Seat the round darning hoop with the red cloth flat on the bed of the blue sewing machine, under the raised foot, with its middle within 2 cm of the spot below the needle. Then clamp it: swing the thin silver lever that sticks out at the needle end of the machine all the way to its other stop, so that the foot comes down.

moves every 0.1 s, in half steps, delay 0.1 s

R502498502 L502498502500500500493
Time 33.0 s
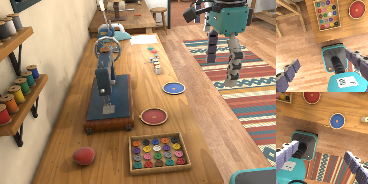C532 R555568472500600500494500600116e661485460 L541567370500600500494500600116e648489370

L496508512499500504500
L488524525501502510481
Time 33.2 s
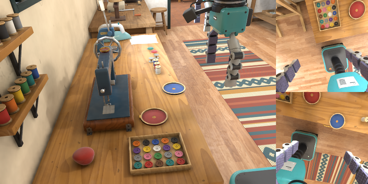C532 R555568472500600500494500600116e661485460 L541567370500600500494500600115e648489370

L475544545499504518500
L463562561500506526487
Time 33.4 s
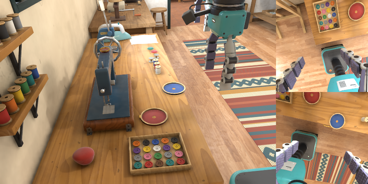C532 R555568472500600500494500600116e661485460 L539570372497600500495500600097e648489371

L453576574499506532500
L450584580501508536483
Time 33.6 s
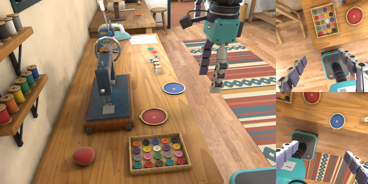C532 R555568472500600500494500600116e661485460 L536576378489599500496499600083e648489372

L448586583501508538500
L447586585501508538484
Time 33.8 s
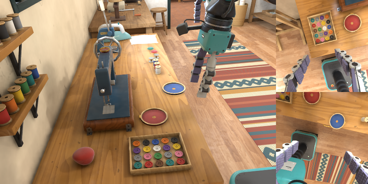C532 R555568472500600500494500600116e661485460 L531584385478598501499499600069e647489373

L447586585501508536500
L447586585501508536484
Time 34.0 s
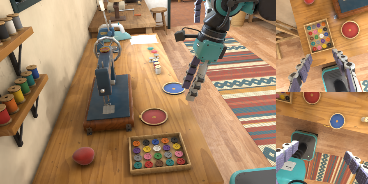C532 R555568472500600500494500600116e661485460 L526592392467594501501499600056e645490375

L450588584503508537500
L450588584502508539484
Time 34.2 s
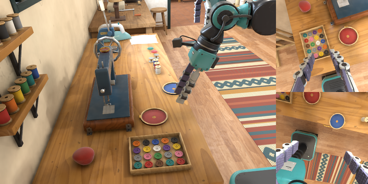C532 R555568472500600500494500600116e661485460 L521600399457590502504499600042e640492378

L450592580502508539500
L452594578501508538496
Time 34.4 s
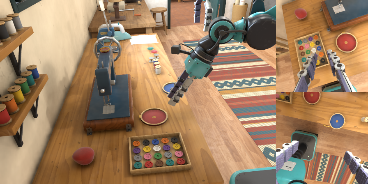C532 R555568472500600500494500600116e661485460 L517608406447585504506499600028e635495381

L455600572500506530500
L460604569499504520500
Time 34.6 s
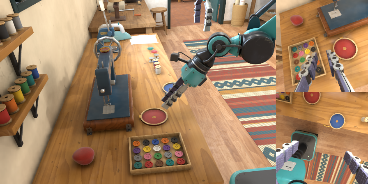C532 R555568472500600500494500600116e661485460 L512616413438578505508500600026e628500385

L465606560
L470602552
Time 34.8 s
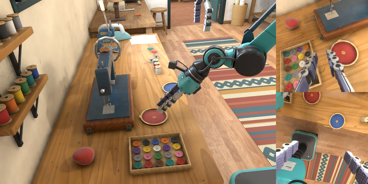C532 R555568472500600500494500600116e661485460 L509626418434575506510500600026e620507390

L478586541
L485566532
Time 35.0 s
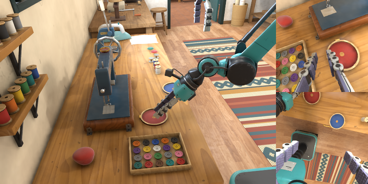C532 R555568472500600500494500600116e661485460 L506635423433574506510501600026e614515394

L493542519
hold
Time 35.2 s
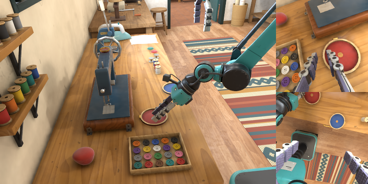C532 R555568472500600500494500600116e661485460 L504640425433574506510501600026e610520397

L499506504
hold
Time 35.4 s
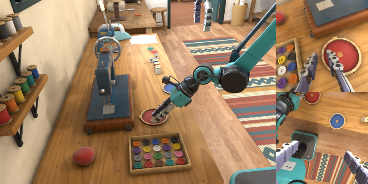C532 R555568472500600500494500600116e661485460 L504642426433574506510501600026e609523398

L502498502
hold
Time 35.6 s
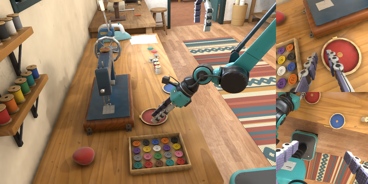C532 R555568472500600500494500600116e661485460 L504642426433574506510500600026e608523398

hold
L502496502
L504494503
hold
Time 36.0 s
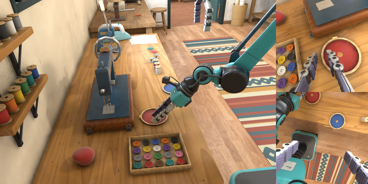C532 R555568472500600500494500600116e661485460 L504642426433574506510500600026e608523398

hold
hold
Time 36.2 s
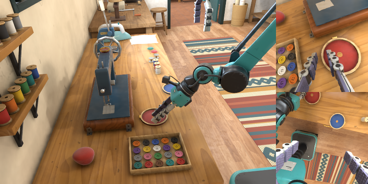C532 R555568472500600500494500600116e661485460 L504642426434574506510500600026e609522398

hold
L502502502
L500506502
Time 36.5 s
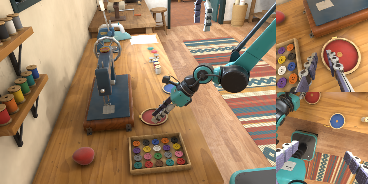C532 R555568472500600500494500600116e661485460 L504642426434574506510500600026e609522398

L500510502
L500510502502500500500
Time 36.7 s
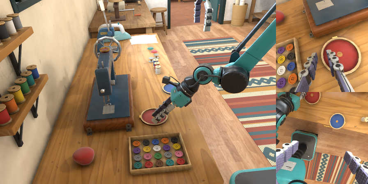C532 R555568472500600500494500600116e661485460 L504642426433574506510500600026e608523398

L502510502
L502510500
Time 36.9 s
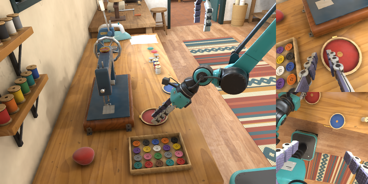C532 R555568472500600500494500600116e661485460 L504644426433574507510500600026e608524398

L500512500
L500512500
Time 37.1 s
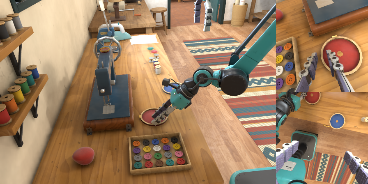C532 R555568472500600500494500600116e661485460 L504645426433574507510499600026e607524398

L500512502
L502510502
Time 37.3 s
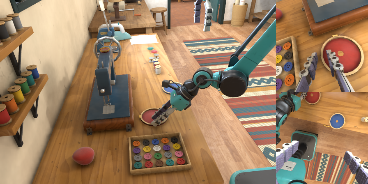C532 R555568472500600500494500600116e661485460 L504646426433574507510499600026e607525398

L502510502
L502510502
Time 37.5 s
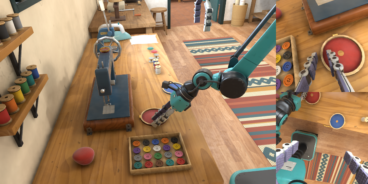C532 R555568472500600500494500600116e661485460 L504647426433574507510499600026e606526398

L502510502
L502510502
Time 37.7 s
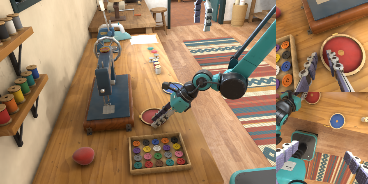C532 R555568472500600500494500600116e661485460 L504648426433574507510499600026e606527399

L502510502
L502498502
